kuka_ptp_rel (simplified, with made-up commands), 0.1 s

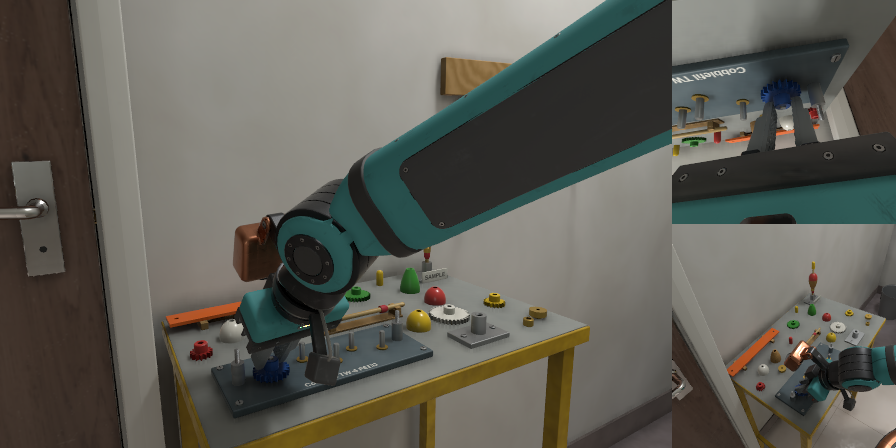R joints -52 -15 133 -20 25 29, 414 405 39, 49 41 -77, -63 78 1, 19. Camera -78 287 289, 98 7 -17, 6 -100 -2

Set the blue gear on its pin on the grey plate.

PTP_REL {A1 0.17, A2 -0.01, A3 -0.13, A4 0.81, A5 0.17, A6 -0.79}
GRIP(32.2)
